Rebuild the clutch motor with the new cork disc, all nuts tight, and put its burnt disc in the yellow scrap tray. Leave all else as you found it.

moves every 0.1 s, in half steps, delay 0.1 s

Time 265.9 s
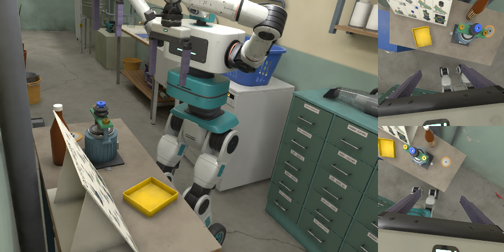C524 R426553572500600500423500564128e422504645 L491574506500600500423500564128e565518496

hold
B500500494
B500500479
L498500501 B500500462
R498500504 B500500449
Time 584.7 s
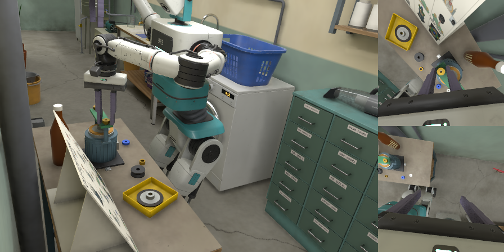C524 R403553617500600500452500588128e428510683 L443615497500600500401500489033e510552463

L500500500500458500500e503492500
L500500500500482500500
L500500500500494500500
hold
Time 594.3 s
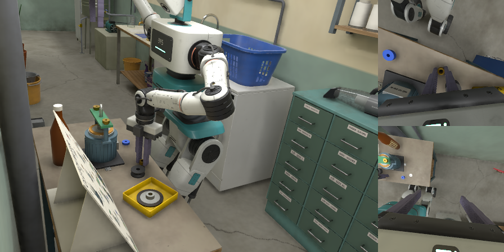C524 R403553617500600500452500588128e428510683 L475659507500600500587500450022e531573461

L500468500
L494452501501498498500
L489438502501494498500
L476426502500488500500
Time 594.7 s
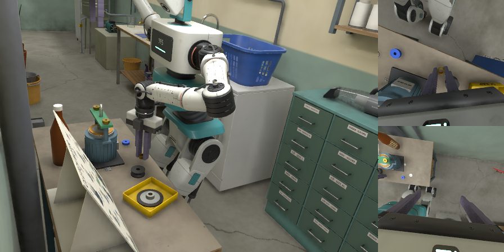C524 R403553617500600500452500588128e428510683 L473649507500600500588500452022e531569461

L463418503500484500500
L455414504500482500500
L453414503500480500500
L455416504500480500500e452464502
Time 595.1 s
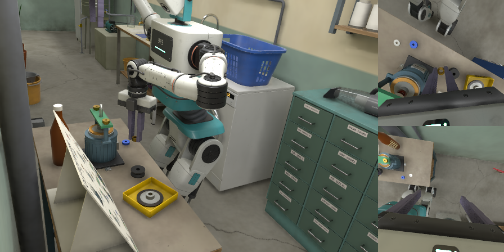C524 R403553617500600500452500588128e428510683 L464630508500600500593500464022e523563461

L455416504500480500500e454460506
L452416505500480500500e451460509
L449418505500478500500
L445422504500478500500
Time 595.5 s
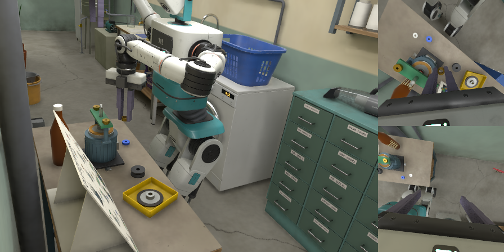C524 R403554617500600500452500588128e428510683 L454611509500600500598500480022e512555463

L439426505500478500500
L429440505500478500500
L425458507499480502500
L445498504499486502500
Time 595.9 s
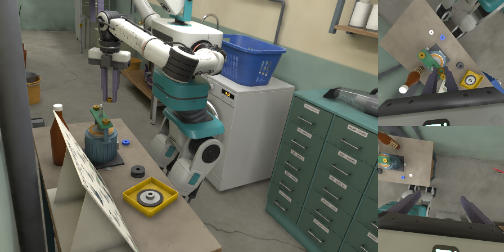C524 R403553617500600500452500588128e428510683 L441599510501600500600499495022e502549466

L469530502499492502500
L488528499
L497510500
hold
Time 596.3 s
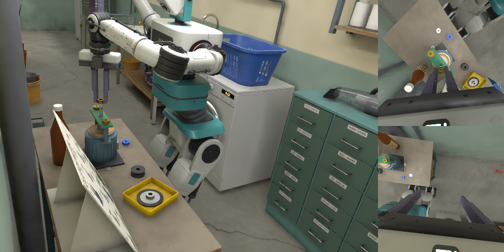C524 R403553616500600500452500588128e428510683 L435602511500600500600500500022e495550469

hold
L501510498
L501518498
L500526500
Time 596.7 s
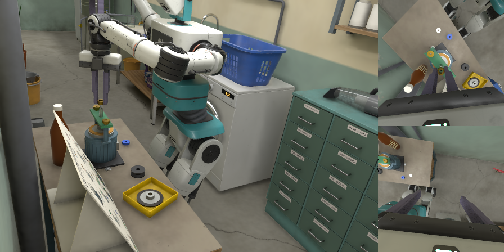C524 R403553617500600500452500588128e428510683 L435604511500600500600500500022e496551469

L500530500e505506496
L500538500
L500540500
L500536500
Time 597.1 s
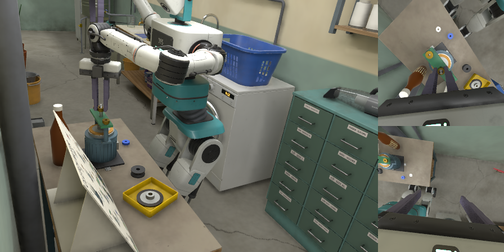C524 R403553617500600500452500588128e428510683 L435611511500600500600500500022e496553468

L500526500
L500514500
hold
hold
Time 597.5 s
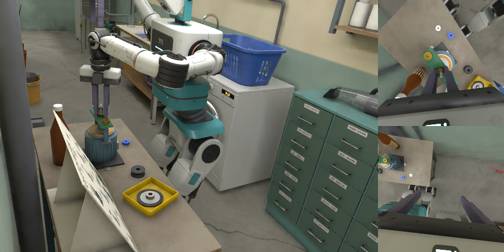C524 R403553617500600500452500588128e428510683 L435616511500600500600500500022e496556468

hold
L500504500500500500516
hold
hold
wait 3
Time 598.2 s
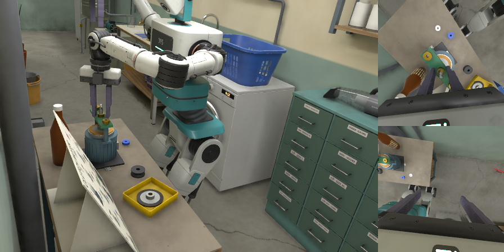C524 R404553617500600500452500588128e428510683 L435616511500600500600500500038e496556468

hold
hold
L500488500
L500472500
L499454502
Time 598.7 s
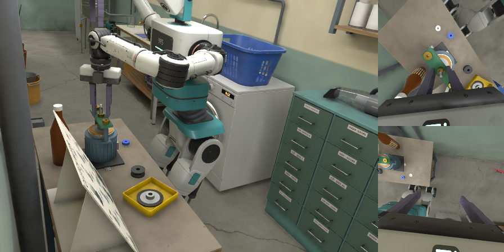C524 R403553617500600500452500588128e428510683 L435613511500600500600500500038e496555468

L500440500
L506428492500498500500
L513424479500496500529
L533454455500490500500e543480485
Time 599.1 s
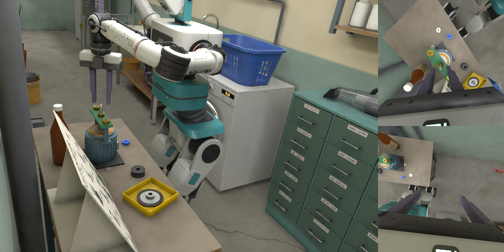C524 R403553617500600500452500588128e428510683 L436598509500600500600500501038e497549468

L551494430501482498500e573500471
L561530426501478498500e584520470
L563554434500478500500e585528475
L561570450498478499500
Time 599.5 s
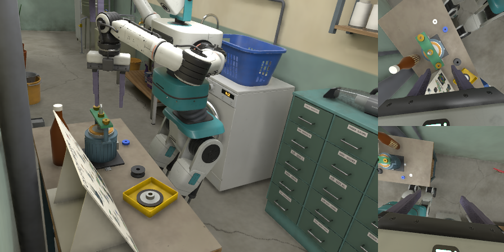C524 R403553616500600500452500588128e428510683 L447601496500600500599500514067e510550464

L560578462498478499500
L556588477500478500500
L553592489500478500500
L550594497500478500500
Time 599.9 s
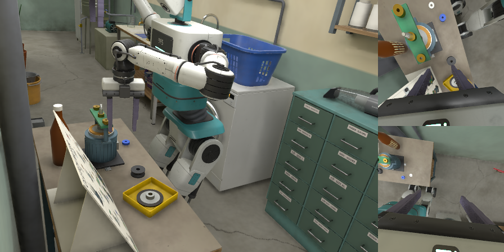C524 R403553617500600500452500588128e428510683 L461622488500600500594500533067e531559460

L548596503500480500500
L544596505500482500500
L541592505500482500500
L528582503500488500500
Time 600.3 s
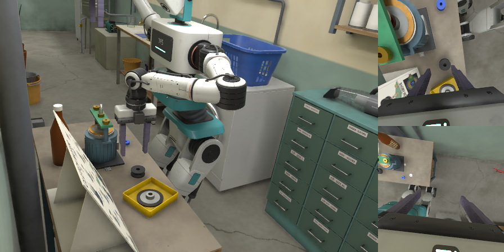C524 R403553617500600500452500588128e428510683 L471643489500600500588500547067e541565461

L516566502500494500500
L506536502
L500510500
L500500500
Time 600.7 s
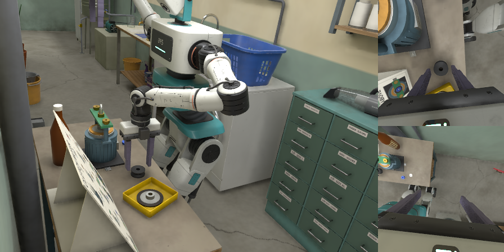C524 R403553617500600500452500588128e428510683 L473652489500600500587500549067e541568462

hold
L500502500
L498516499e494496498
L498532499
L498532499
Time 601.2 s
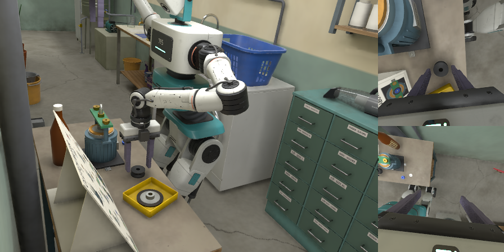C524 R403553617500600500452500588128e428510683 L473654489500600500587500549067e541568461

L502526501
L502514501
hold
hold
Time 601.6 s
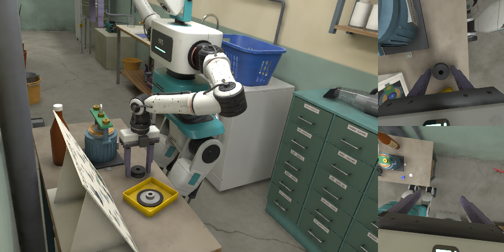C524 R403553617500600500452500588128e428510683 L473659489500600500587500549067e540569461

L500500500500500500460
L500500500500500500460
L500500500500500500460
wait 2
L500500500500500500460
L500500500500500500490
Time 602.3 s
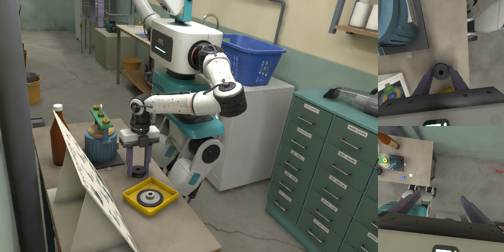C524 R403553617500600500452500588128e428510683 L473659489500600500587500549051e540569461

L500500500500500500490
L500500500500500500490
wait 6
L498484499
L500468500
L498448503
L495432511
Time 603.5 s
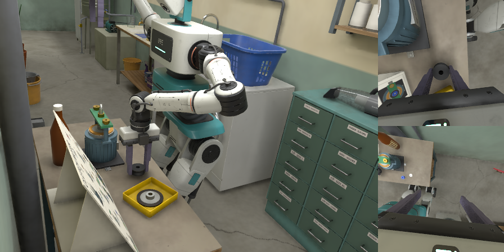C524 R403553617500600500452500588128e428510683 L473654489500600500587500549051e541567461

L489418522
L484410535
L481408540
L479410539
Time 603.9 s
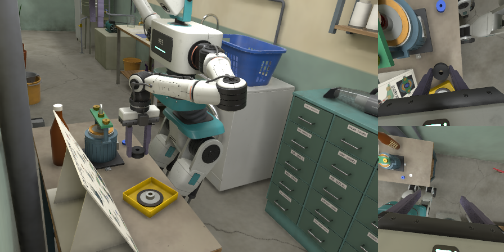C524 R403553617500600500452500588128e428510683 L471638494499600500587501549051e539564461

Re499500502 L475410538e448468497
L467412538e437464501
L457416535e426466506
L445422532e420464511
